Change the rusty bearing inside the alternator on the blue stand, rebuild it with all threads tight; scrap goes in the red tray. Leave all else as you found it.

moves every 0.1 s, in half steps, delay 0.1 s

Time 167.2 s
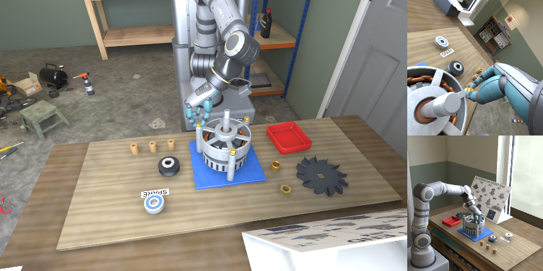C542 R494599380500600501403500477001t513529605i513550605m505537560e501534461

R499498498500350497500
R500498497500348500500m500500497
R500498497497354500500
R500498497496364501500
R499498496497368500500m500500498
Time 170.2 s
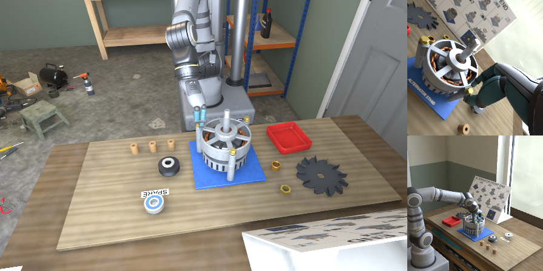C542 R494598380501600503514502401013t513521604i513556605m505536558e492535479

R498498497496634505500m500500502
R498500497498640504500i499500500
R498502497498648504500
R498502497498654504500m500500502
R496504498496648505500
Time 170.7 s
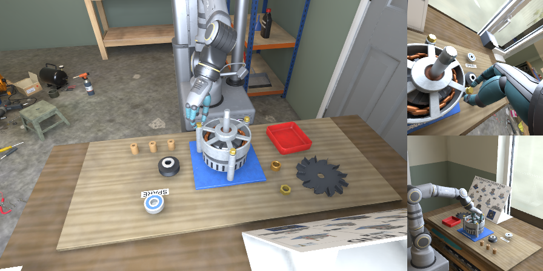C542 R494598380502600502427503431012t513522605i513557605m506536561e502534477

R496502498497606507500
R497502500499560506500
hold
hold
R499500498
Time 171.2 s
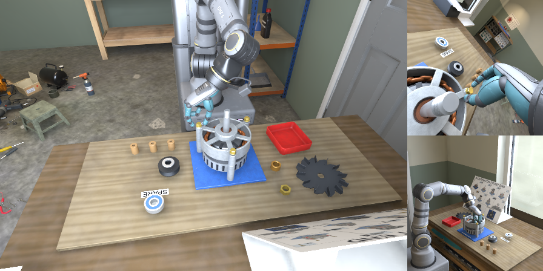C542 R493599380500600500402500482012t513522605i512557605m506536562e501534462

Rt500501500
R499500498500504500500t500506500i500495500
R499500498500514500500
R499500498500516500500t500505500i501495500
Rt500505500i501495500
R499500498500504500500t500503500i501495500
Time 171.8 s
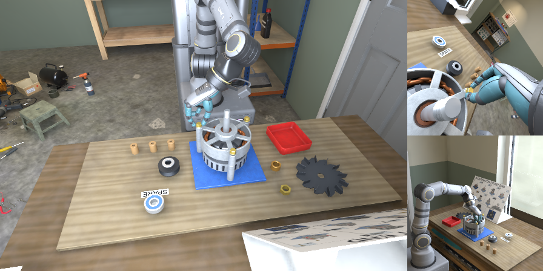C542 R493599380500600500401500488005t513527605i513552605m506536562e501535460

R497500500500496500500t500500499i500495500
R497500500500490500500t500505498i500496498
R498500501500484500500t501510497i501492497m500500498
R500500500502456499500t502515495i502489495m500500497
R499498498502412499500t501514496
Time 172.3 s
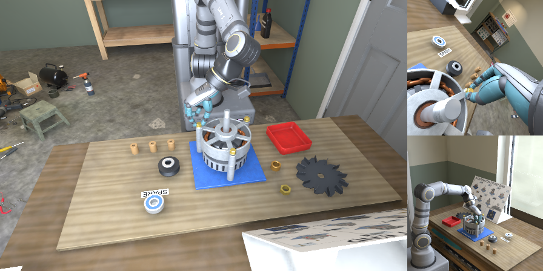C542 R493599380500600500401500486003t513528604i513549605m506536562e501535460

R499498498500372497500m500500497
R499498498499350498500m500500497
R499498498499348498500
R498498497497356500500m500500497
R499498496497364500500
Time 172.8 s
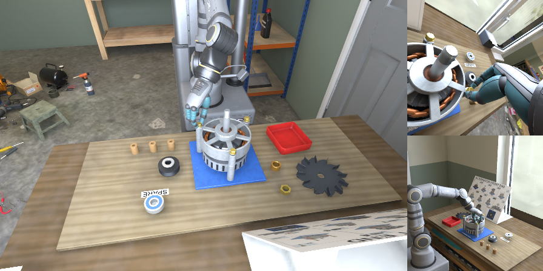C542 R494599380501600502441502419001t513530604i513550605m506536558e502534478

R499498496496370498500
R499498496496372498500i502488496m500500498
R500498497499366498500
R500498497499358498500
R500498497499350498500m500501498
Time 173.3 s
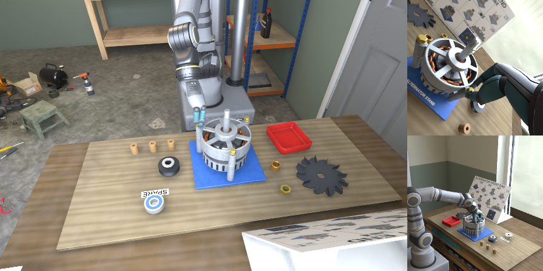C542 R493599380500600502529502404001t513529604i513550605m506536555e493535479

R500498497498344497500
R500498497498340497500
R500500497498338497500
R502500499499364496500
R502500499502412496500
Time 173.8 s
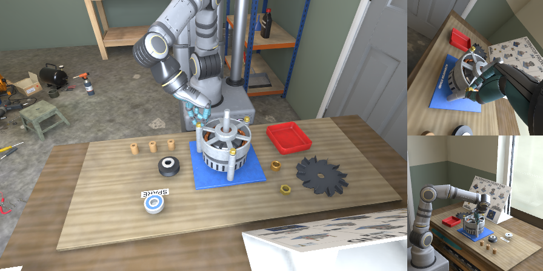C542 R493599379498600500598502478002t514529604i513550605m506537553e500537451

hold
hold
hold
R500500500502498499500
Rt498512496
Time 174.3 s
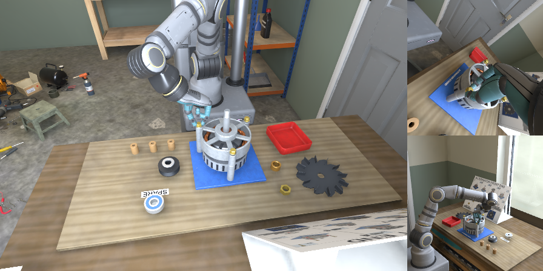C542 R493599379500600500599500516002t514529605i513550605m506537553e502541441

hold
hold
R502500499501508502500t499509497i501491497
R502500499501524502500t500503499i501497499
R502498499501564502500t500499500i500501500
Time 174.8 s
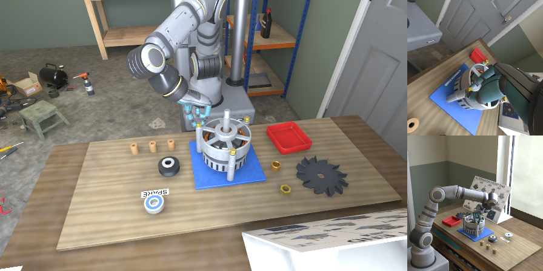C542 R493599380500600500599500516002t513529605i513550605m506537553e502541441

R500494497500606500500i500502500
R499492498500636500500t500499500i499502500
R498492501500650500500t501498500i500503500
R498494501500652500500t501495500i500505500m500500501
R500496500497652500500t501495499m500500502
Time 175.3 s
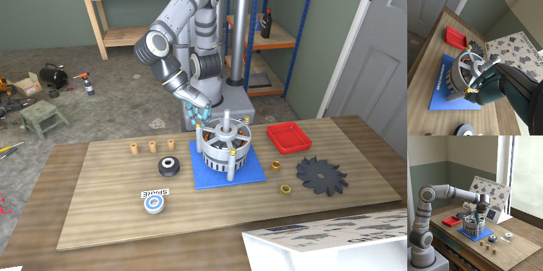C542 R493598379499600501587502450007t513526605i513552605m506537553e498535460

R499496496496646501500t500497499m500498506
R499494496494640502500t499499500m500498507
R499494496495634504500m500499506
R498496497497630502500m500500502
R498498497498632504500m500500502
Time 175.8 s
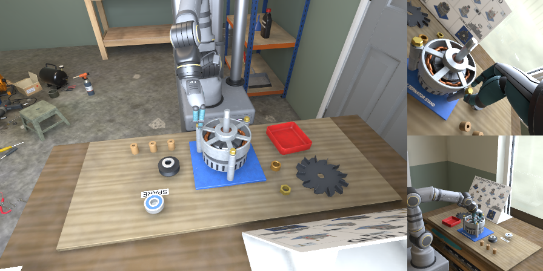C542 R493598380501600502504502400012t513522605i513557605m506535560e494535481

R498502497498640504500m499501501
R498502497498648504500
R496502498498656504500m500501501
R497504500496646505500
R497504500499606506500m500500501
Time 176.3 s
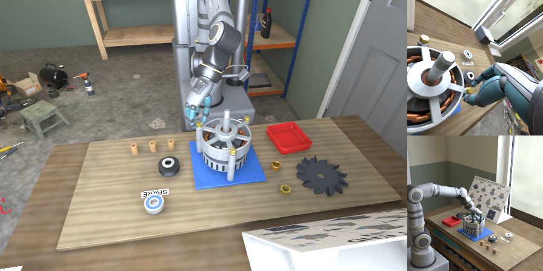C542 R494598380502600501420502440012t513522605i513557605m505536561e502534473

hold
hold
hold
hold
R499500498500502500500t500501500
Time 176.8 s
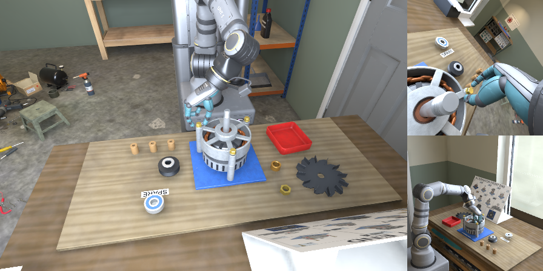C542 R493599380500600500402500482012t513522605i513557605m505536562e501534462

R499500498500512500500t500506500i500496500
R499500498500520500500
R500500500500520500500t500506500i500496500
Rt500506500i500495500
R498500501500502500500t500501500i500495500
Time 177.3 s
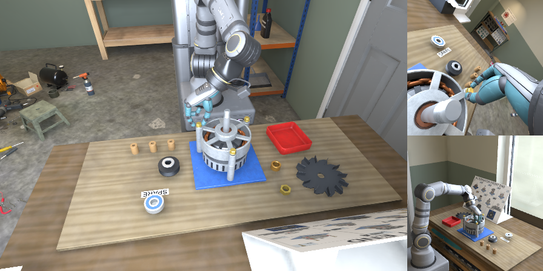C542 R493599380500600500401500490006t513527605i513553605m505536562e501535459

R497498500500494500500i500495500
R497500500500486500500t500505498i500497499
R499500498500476500500t501511497i501494498m500500499
R499500498500438500500t501515495i502490496m500500497
R499498498502394499500t501515495i502489496
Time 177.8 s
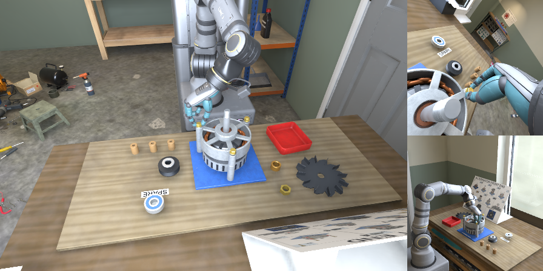C542 R493599380500600500401500486002t513528605i513550606m505536562e501535461

R497498500502360499500m500500497
R498498497500346500500m500500497
R498498497497350500500t501513496
R498498497497360500500m500500497
R499498496496366498500
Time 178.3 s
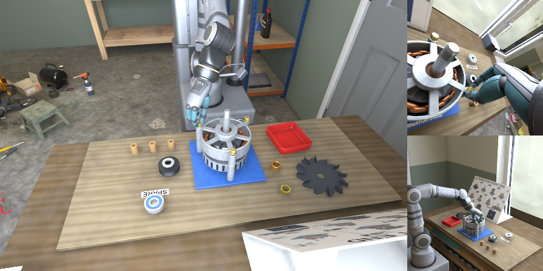C542 R494599380500600502447502415001t513530604i513550605m505537558e502534479

R499498496499370498500
R499498496499370498500m500500498
R500498497499364498500
R502498496498354497500
R502498496498346497500m500501498
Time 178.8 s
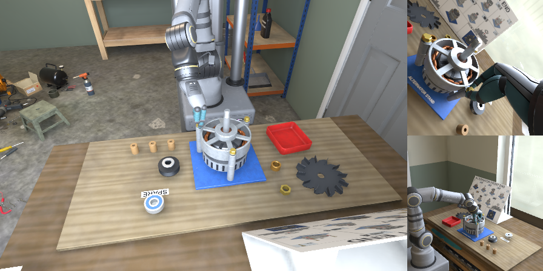C542 R493599380499600502535502406001t513530605i513550605m505537555e492534478

R503500498498340497500
R503498498498338497500
R502500499500342497500
R502500499502382496500
hold
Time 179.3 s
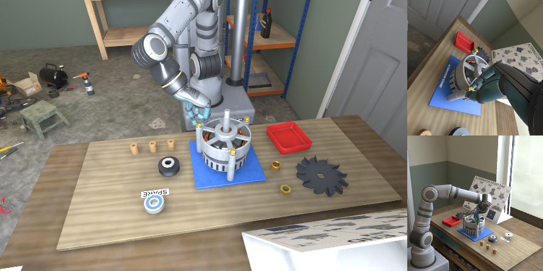C542 R493599379498600499599502487002t513530605i513550605m505538553e501538449

R500500500503472498500
hold
hold
hold
R502500499500508500500t500507498i501493498
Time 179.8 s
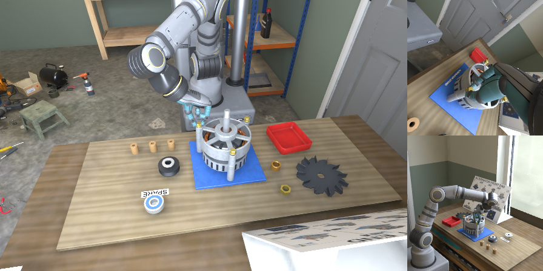C542 R493599379500600500599500517002t514530605i513550605m505538553e502541441

R502500499500524500500t500501500i500499500
R500498500500564500500t500499500i500501500e499476553
R500494500500606500500t500499500i500502500
R500492500500636500500t500498500i500502500
R500492500500650500500i500503500
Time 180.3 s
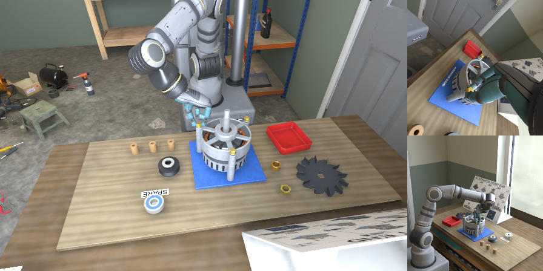C542 R493599379499600500599501489005t513527605i513552606m505538553e502538448

R500496500499652498500t500494499i499505500m500500502
R499496498497652500500m500499506
R500494497496646501500t500496500i500502500m500499504
R499492496494640502500t500499500m500498504
R499494496494634502500m500499503
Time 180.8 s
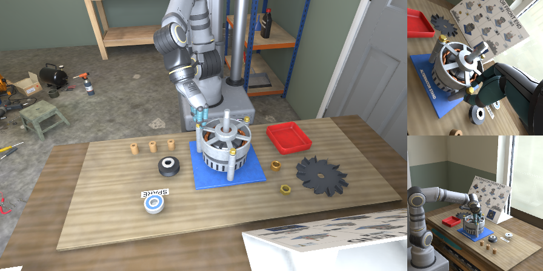C542 R493598380500600503541503409013t513521604i513557606m505537557e491535477

R499496496495630504500m500499503
R498498497498632504500m500500502
R498500497500640503500m500500502
R498502497498648504500
R498504497498654504500m500501501
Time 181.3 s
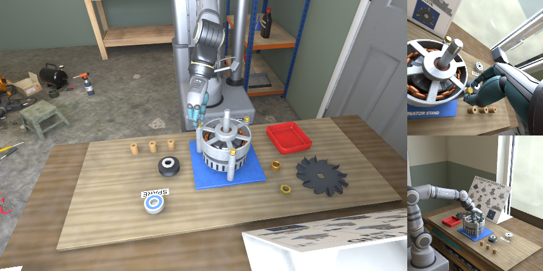C542 R494598380501600502451502413012t513522605i513557606m505535560e500534480

R498504497496646505500m500501501
R497504500498606504500
R497502500
hold
R500498500501506502500
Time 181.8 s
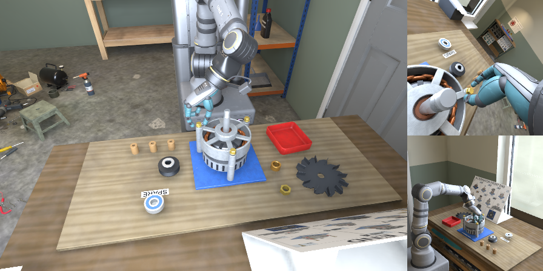C542 R493599380501600500402501480012t513522605i513557606m505536562e501534463

hold
hold
R499500498500502500500t500501500i500499500
R499500498500512500500t500505500i500494500
R497502500500522500500
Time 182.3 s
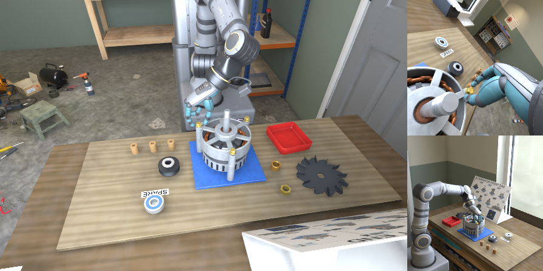C542 R493599380500600500402500482012t513522605i513557606m505536562e501534462

R499500498500520500500t500505500i500494500
R499500498t499505500i500493500
R500500500500500500500t500505500i501494500
R500500500500494500500t500502499i501496499
R500500500500486500500t501506498i502492497m500500499
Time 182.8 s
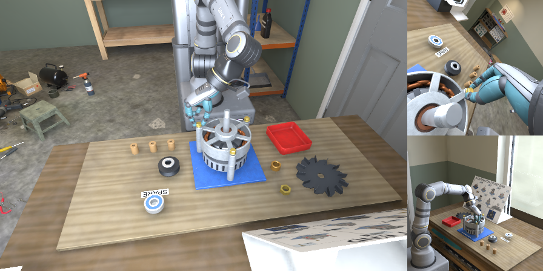C542 R493599380500600500400500492003t513527605i513550607m505536562e501535459

R499500498502474499500t501511496i502488495m500500497
R499500498502436499500t501512496i502487495
R499498498502394499500m500500497
R499498498500360500500m500500497
R499498498500346500500
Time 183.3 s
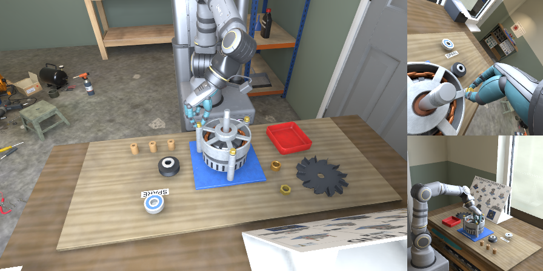C542 R493599380501600501407501463002t513528604i514549606m505536559e501534467

R499498498499350498500m500500497
R500498497497358500500
R500498497497368500500
R500498497497370500500m500500498
R500498497499370498500
